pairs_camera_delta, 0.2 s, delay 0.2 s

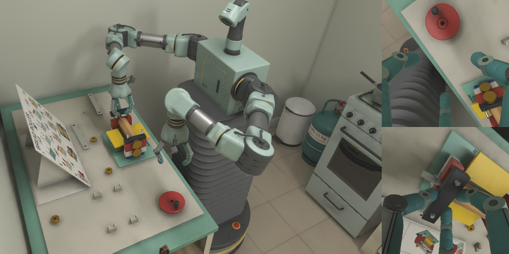R -306 -71 1426, -9 77 63, 53 58 -62, 26, tips 0 -20 147, 17 14 148, -17 12 147. L -62 103 1143, -9 77 63, -86 25 -44, 78, tips 0 47 146, 40 -24 147, -41 -23 147. Base. Camera 1847, 9 -77 -63

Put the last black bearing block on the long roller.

R: position x=+0 y=+8 z=+7 grip=-15 thumb thumb_x=+0 thumb_y=+14 thumb_z=-6 index index_x=-3 index_y=-5 index_z=-2 middle middle_x=+7 middle_y=-12 middle_z=-5 | L: position x=+0 y=+0 z=+0 grip=+1 thumb thumb_x=+0 thumb_y=+0 thumb_z=+0 index index_x=+0 index_y=+0 index_z=+0 middle middle_x=-1 middle_y=+0 middle_z=+0 | base forward=+0 left=+0 turn_left=+0.0
